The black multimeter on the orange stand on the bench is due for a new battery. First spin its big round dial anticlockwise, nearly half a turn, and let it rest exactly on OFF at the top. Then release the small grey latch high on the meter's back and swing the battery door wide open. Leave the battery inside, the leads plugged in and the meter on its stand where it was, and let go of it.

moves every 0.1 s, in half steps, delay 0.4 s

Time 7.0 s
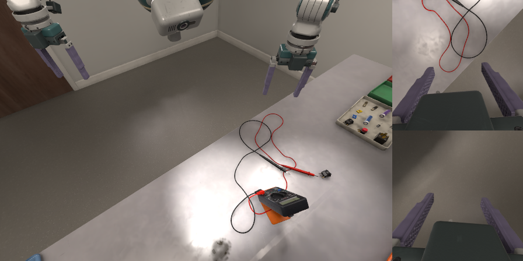C551 R399578373500600500401500516080e373528421 L559595365500600500401500516080e585538414

hold
R500504500 L500504500
R500516500e500516500 L500514500e500516500
R500530500e500532500 L500530500e500532500
R500542500e500542500 L500542500e500542500
R500552500e499544502 L500552500e500544500
R500552500e499546502 L500552500e500546500
R500546500e500546500 L500548500e500546500
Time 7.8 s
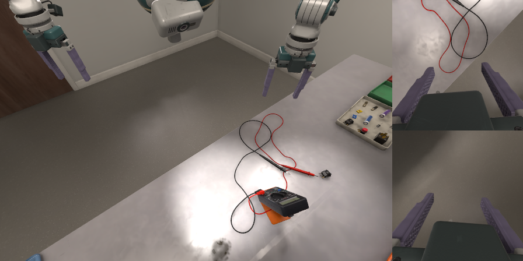C551 R399581373500600500401500516080e373529421 L559597365500600500401500516080e585539414

R500544500e500546500 L500544500e500546500
R500544500e500546500 L500544500e500544500
R500544500e500546500 L500544500e500544500
R500544500e500542500 L500542500e500544500
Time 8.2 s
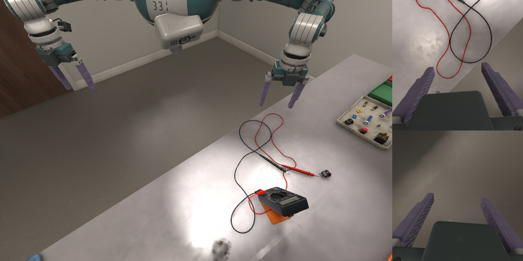C551 R399591373500600500401500516080e373539421 L559608365500600500401500516080e585548414

R500546500e500544500 L500544500e500546500
R500540500e500544500 L500540500e500544500
R500526500e501536498 L500528500e501536498
R500512500e501520498 Le501518498
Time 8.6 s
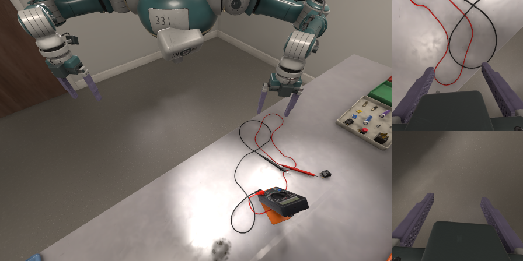C551 R399601373500600500401500516080e373549421 L559617365500600500401500516080e585558414

L500502500
hold
hold
L500502500
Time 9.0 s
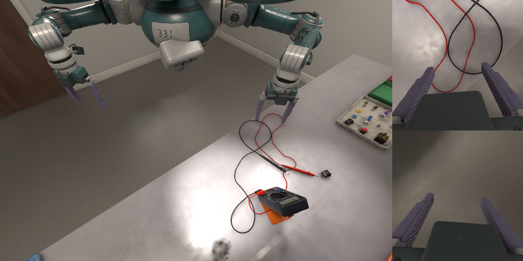C551 R399608373500600500401500516080e373557421 L559625365500600500401500516080e585567414

L499502498500502500460
L495498480496512499460
L491492463490522497460e496490476
L492488450487530495460e487522472
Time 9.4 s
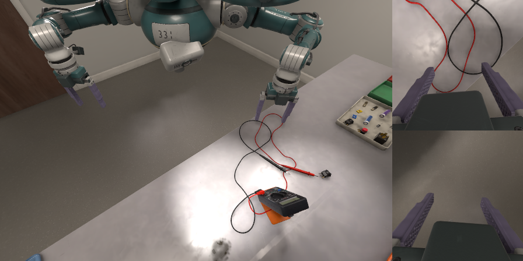C551 R399608373500600500401500516080e373558421 L559625365500600500401500516080e585568414

L486488436486540492460e479542463
L480486425482550489460e473538454
L480484416481556487466
L480484416480558482500
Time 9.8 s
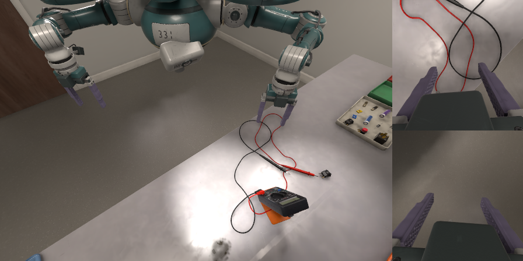C551 R399608373500600500401500516080e373558421 L558624360501600496404503527065e585565411

L481486421478558480500
L483488423479558478500
L486490428482558475500
L487490432482556473500
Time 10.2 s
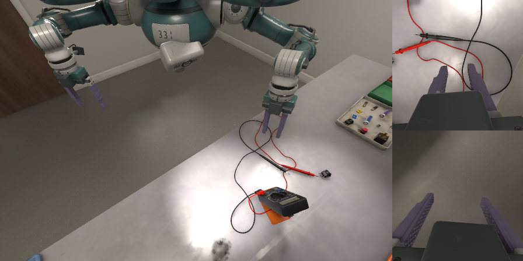C551 R399608373500600500401500516080e373558421 L554621344506598483421515559029e579574402

L488492437483556471500
L488494441483554469500
L491494446484552467500
L492496450484552465500
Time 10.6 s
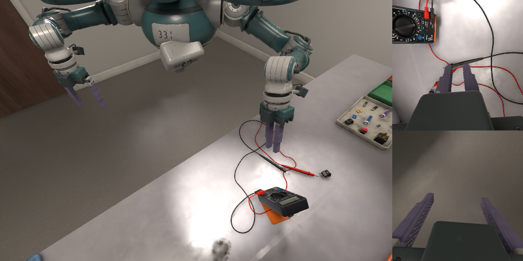C551 R399608373500600500401500516080e373558421 L551618328511593466457535583017e574577394

L493498455485552461500
L492500459486550459500
L493502463486546457500
L494502467487546455500
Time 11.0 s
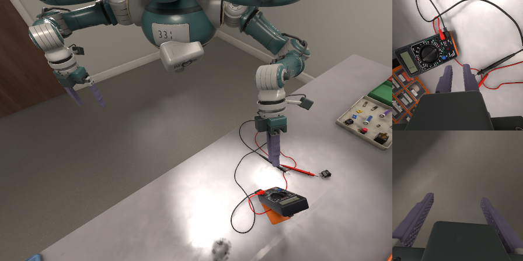C551 R399608373500600500401500516080e373558421 L549617316516585451502550587017e570577390

L495504472489544454500
L498506477490542452500
L499508479490538452500
L500510484493532457500
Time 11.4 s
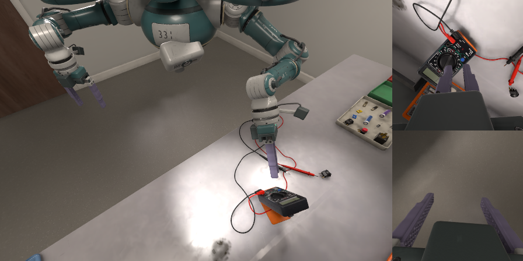C551 R399608373500600500401500516080e373558421 L547617307521574436547550573017e569578389

L501508490494518474500
L501504496498506491500
hold
hold
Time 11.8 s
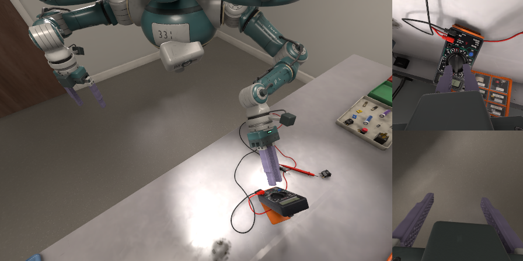C551 R399608373500600500401500516080e373558421 L547618302524561425581531551017e569579389

L502504494
L505508487
L506510483498498499500
L504508485
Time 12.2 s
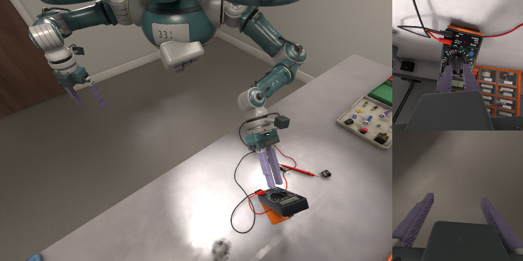C551 R399608373500600500401500516080e373558421 L547619301524559423585525546017e568579389

L503508488
L503508488
L502506492
L501502496
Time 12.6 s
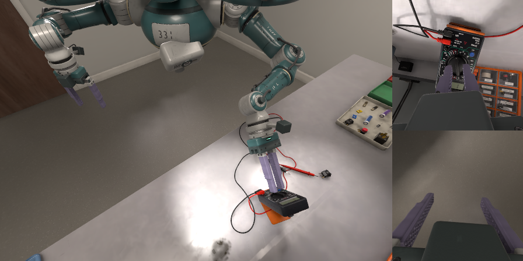C551 R399608373500600500401500516080e373558421 L548621298525558422585525546017e567580388

L501500498
hold
hold
L500500500500500500483
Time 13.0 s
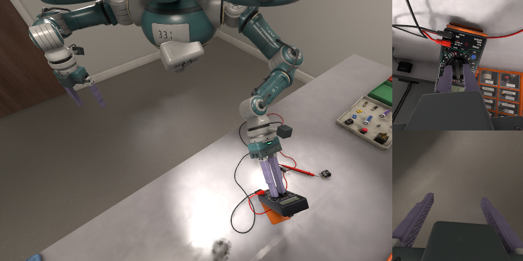C551 R399608373500600500401500516080e373558421 L548622296525558422585525546017e566581388

hold
hold
hold
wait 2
L500500500498496506500
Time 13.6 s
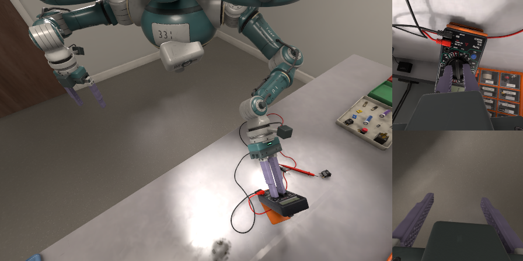C551 R399608373500600500401500516080e373558421 L548622296525558422585525546015e565581388

L500500500490478530500
L500500500481456557500
L500500500477446573500
L500500500476444574500
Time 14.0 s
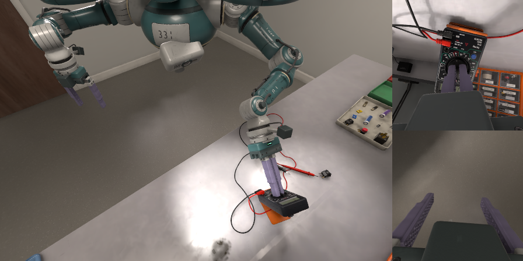C551 R399608373500600500401500516080e373558421 L548622296525558422585526546005e565581388

L500500500477446573500
L500500500477446573500
L500500500476444574500
L500500500476444574500
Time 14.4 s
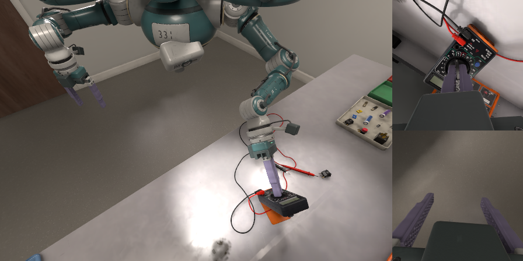C551 R399608373500600500401500516080e373558421 L548622296525558422548562562005e564584389

L500500500476446574500
L500500500476444574500
L500500500477444573500
L498500499477444573500
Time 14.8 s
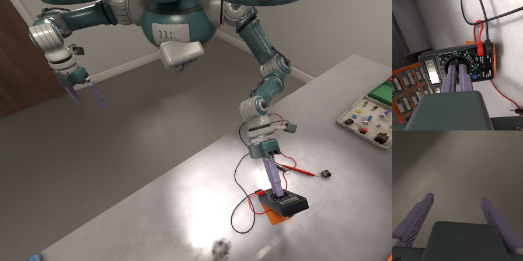C551 R399608373500600500401500516080e373558421 L548622296525558423474581553005e560591391

L500500500475446574500
L500498500475446572500
L500498500477446573500
L501500498478448569500
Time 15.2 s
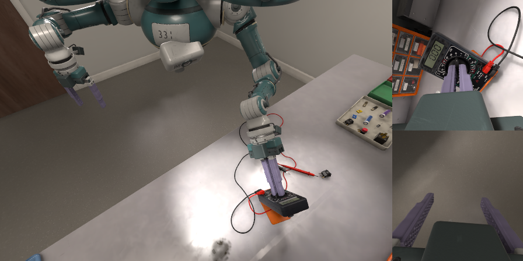C551 R399608373500600500401500516080e373558421 L548623296525558423425562522005e556596393

L500500500487468542500
L500500500494488515510
L500498500498498501509
L500500500
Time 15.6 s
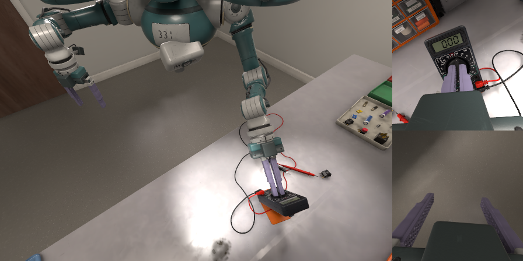C551 R399608373500600500401500516080e373558421 L548622296525558423403513479005e547602395

hold
hold
hold
hold
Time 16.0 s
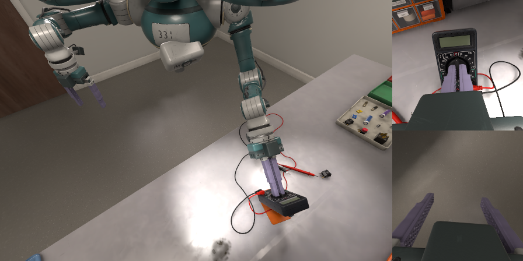C551 R399608373500600500401500516080e373558421 L548623296525558423405500469005e543603395

hold
L499498502500500500540
L499494504500500500540
L500488500500500500540
L501482496500500500540
L502478492500500500540
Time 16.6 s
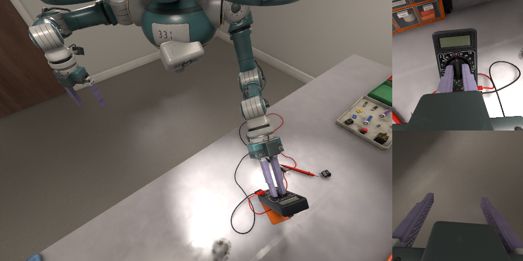C551 R399608373500600500401500516080e373558421 L548623296525558422405500469014e543604395

L503480490500500500540
L503482488500500500540
L505484487500500500540
L505488487500500500533
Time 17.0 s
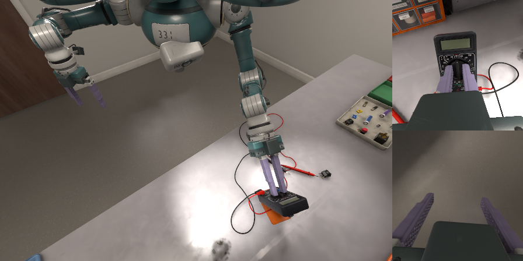C551 R399608373500600500401500516080e373558421 L548620296525558422405500469020e543603395

L505494487
L505502483
L506510479
L506514479
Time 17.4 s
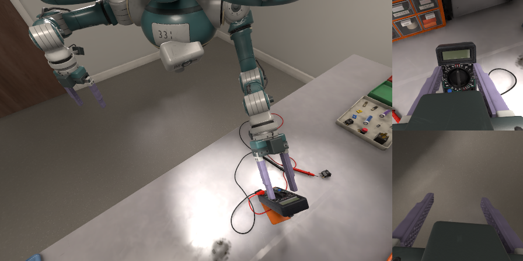C551 R399608373500600500401500516080e373558421 L549616294525558422405500469056e544601392

L505514481
L504512485
L505508489
L503504495
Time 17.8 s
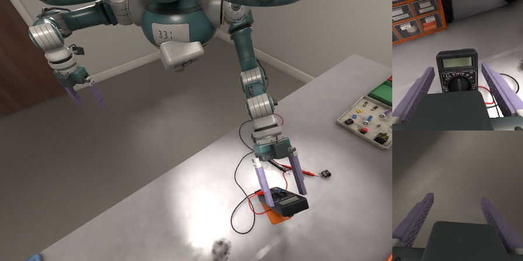C551 R399608373500600500401500516080e373558421 L550616290525558423405500469080e543599389

hold
hold
L500500500500500500460
L500500500500500500460
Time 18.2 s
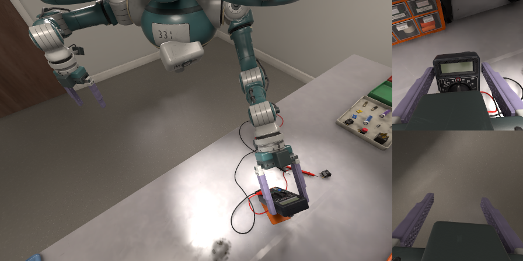C551 R399608373500600500401500516080e373558421 L551619287525558423405500469080e542598387

L500500500500500500460
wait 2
L500500500500500500460
L500500500500500500490
L500500500500500500490
L500500500500500500490
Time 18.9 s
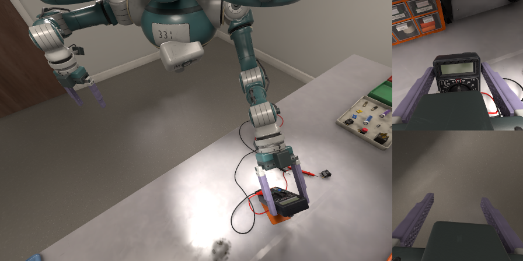C551 R399608373500600500401500516080e373558421 L551619287525558422405500469069e542597387

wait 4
R519498490499504498460 L500496500
R536494480495508497460 L500490500
R543492476493510496460 L501482498
R545492477493510496500 L501476498
R547494477493510494460 L493468502499504498500
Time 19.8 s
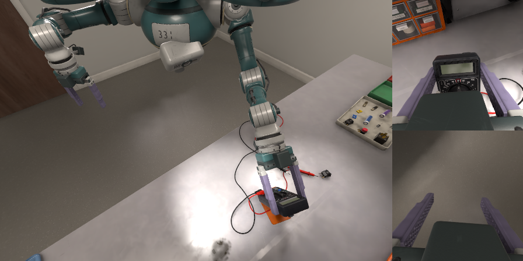C551 R400608373500600500401500516080e373558421 L551619287525558422405500469068e542597387

R548494475493512494460 L486464505497512495500
R550492474494512492460 L480472507495526488500
R550492474494512492460 L476480506492538481500
R552494474494512492460 L473484507491542479500
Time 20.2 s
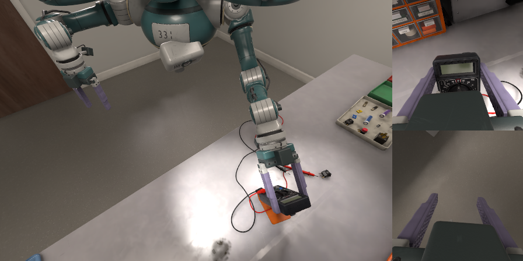C551 R409607368503600495403504523062e376559416 L551615287525558422405500470068e542597386

R555492471492514492500 L471486509491544479500
R558492470492514492500 L469486508489544479500
R559492470492516492500 L468486510489544479500
R560492468490516491500 L467490514491544479500
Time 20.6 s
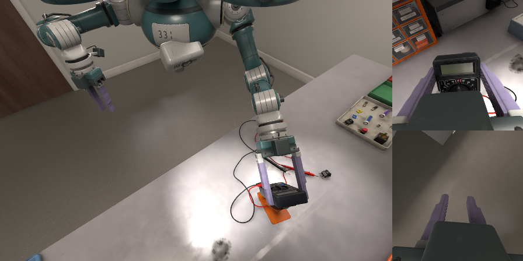C551 R420605362507599490406510532026e379559409 L547610288513552416401509490068e547597389

R562492467490516489500 L467492516491544479500
R567492466491518487500 L462492517491546479500
R569492464489520485500 L462494517491544479500
R569492464489520485500 L462496517491544479500
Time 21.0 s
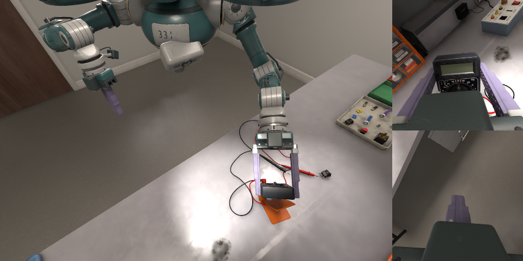C551 R432603356511598484411517541000e385560402 L540607290493545411405526520068e556597394

R569494464489522485500 L461496521491544479500
R574494461488522482500 L463498521491544479500
R575494459489524480500 L461498523491544479500
R574494461489524479500 L459500524491544479500
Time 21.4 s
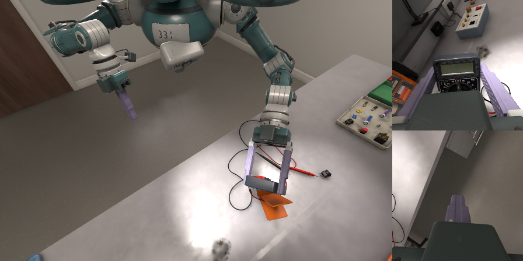C551 R447602349517595475419529552000e392560395 L532606294471542414422542547068e565591397

R574494461490526477500 L456502526491546479500
R572498463488526474500 L456504526489546479500
R569500464489526472500 L456504526489544479500
R564500467489524470500 L458506526490542481500
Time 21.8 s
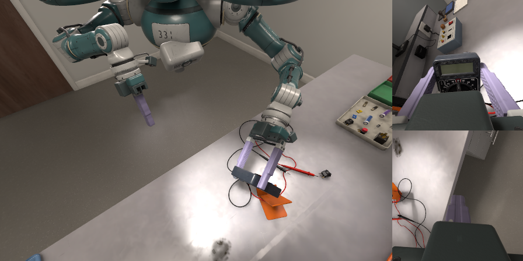C551 R462601340524590464434542562000e401562390 L524606299451543424448556565068e571585397

R560502468491524471500 L460504525492540481500
R556504469491524471500 L463504523492536481500
R551504472492524469500 L466506520492534483500
R543506478492522469500 L468508519493530486500
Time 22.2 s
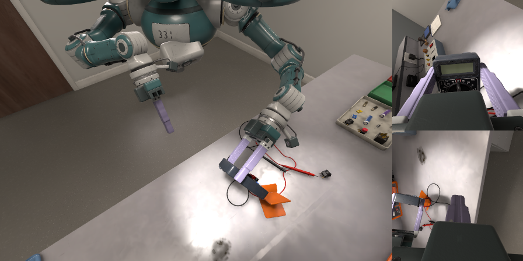C551 R478600333532582453456557569000e410565386 L514607304436547439480566572068e570583394

R538510481492522467500 L473506518493526488500
R534512482494520467500 L483502510496516491500
R529512485495518470500 L495500503499506498500
R526514486495516472500
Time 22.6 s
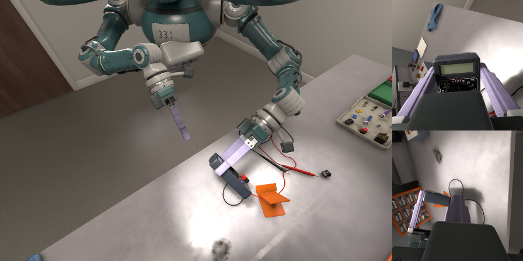C551 R489601327540571442482568571000e417571386 L507608309428553455508571570068e566583390

R521518489494514476500 L502500501500500500500
R512512495496508484500
hold
hold
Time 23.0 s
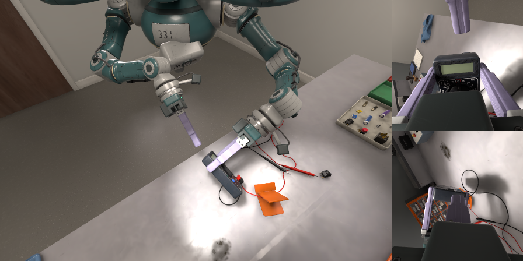C551 R496603323546559433509572569000e420579388 L503609311426555461519572567068e563583387

hold
hold
R490512489501496498500
R483524479500494494500
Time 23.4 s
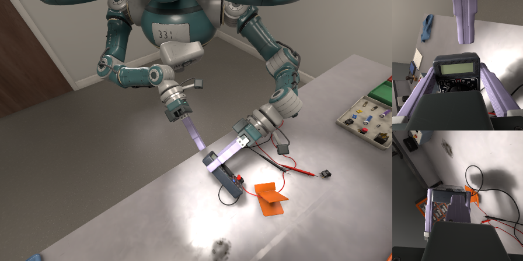C551 R499606322548553430519572567000e422585391 L504609311426555461519572567068e564583387

R489530472498492493500
R502528469498492493500
R513522472
R518514478
R515506489
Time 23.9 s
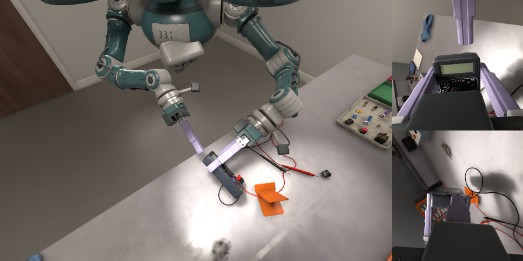C551 R497608320550552431519572567000e420585391 L504609311426555461519572567068e564583387

R509500498
R506496502
hold
R501494504
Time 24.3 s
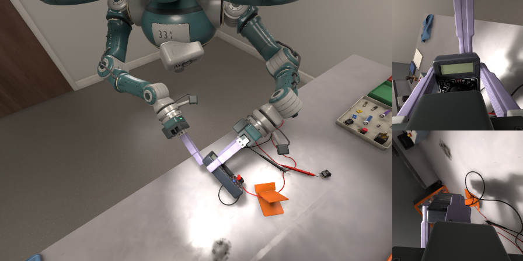C551 R499613314554549432518572567000e423585391 L504609311426555461519572567068e564583387

R498494506
R498494508
R498492508
R498492508
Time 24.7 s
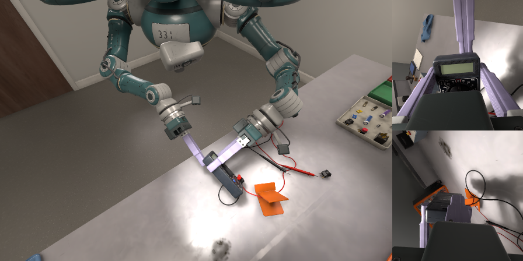C551 R500613314554550432518572567000e424585390 L504609311426555461519572567068e564583387

R498492508
R498492508
R498492508
R498494506
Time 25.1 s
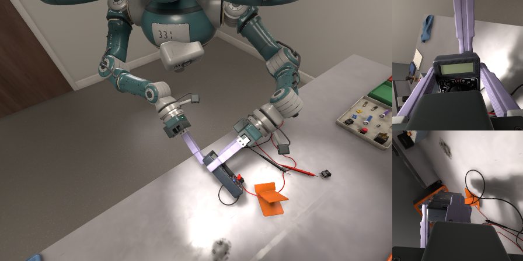C551 R499612315554550432518572567000e423585391 L504608311426555462519572567068e564583387

R499496504
R496498501
R492500498
R489494493
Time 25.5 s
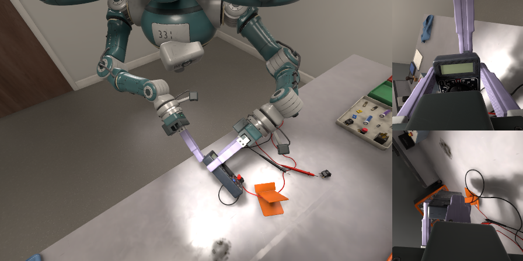C551 R498611317554550432518572567000e422585391 L504608311426555462519572567068e564583387

R492484490
R497480489
R503482490
R506488493
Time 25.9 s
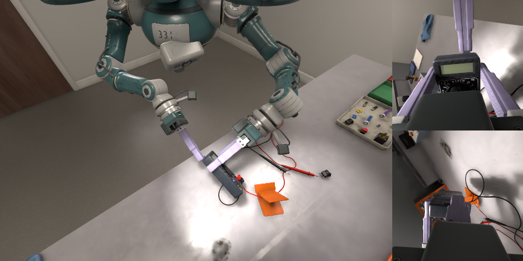C551 R497611317554549432518572567000e420585391 L504609311426555461519572567068e564583387

R510496494
hold
R505500497
R505502497
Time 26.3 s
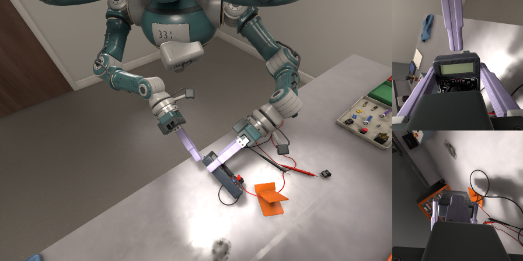C551 R496607315554550432518572567000e420583390 L504609311426555461519572567068e564583387

R505502497
R505502497
R502502499
R499502498
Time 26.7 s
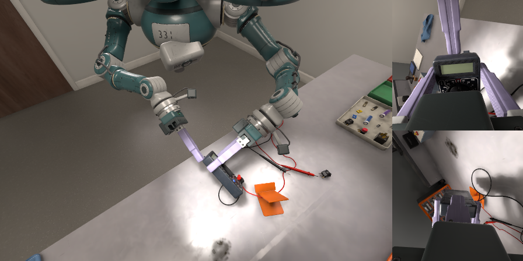C551 R497607314554550432518572567000e422582389 L504609311426555461519572567068e564583387

R497504497
R495506495
R496508493
R496508493
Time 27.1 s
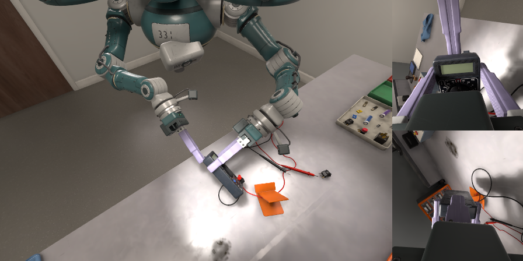C551 R498607313554550432518572567000e423582389 L504609311426555461519572567068e564583387

R497506495
hold
R501502498
hold
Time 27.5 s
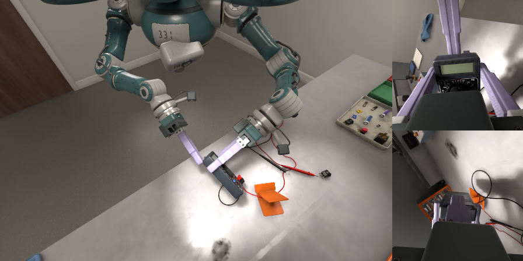C551 R497608313554549432518572567000e422582389 L504609311427555461519572567068e564583387

hold
hold
hold
R499496504
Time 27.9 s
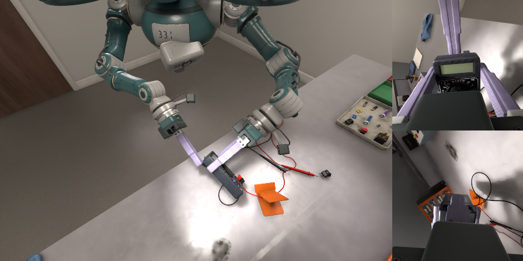C551 R496609312554550432518572567000e422582389 L504609311427555461519572567068e564583387

R498492508
R500492508
R507494506
R508498500
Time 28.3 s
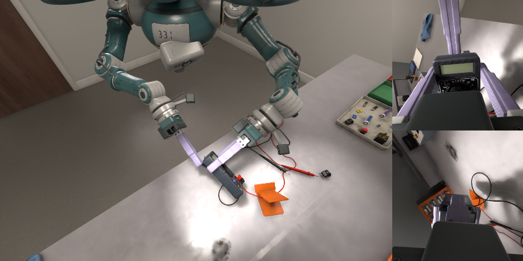C551 R496609312554550432518572567000e422582389 L504609311426555461519572567068e564583387

R507500498
R502504494
R496508493
R494510490
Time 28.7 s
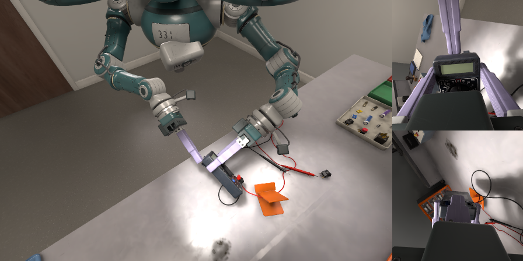C551 R497608314554550432518572567000e421583389 L504609311426555461519572567068e564583387

R495512486
R500512485
R502514484
R504514485
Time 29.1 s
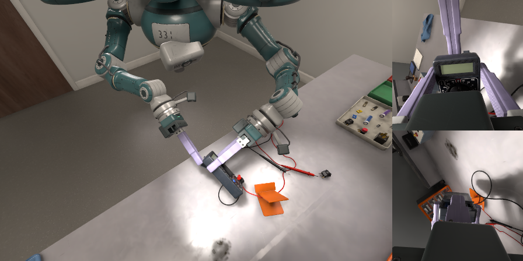C551 R497609312554550432518572567000e422582389 L504609311426555461519572567068e564583387

R506514483
R508512486
R507508487
R509506490
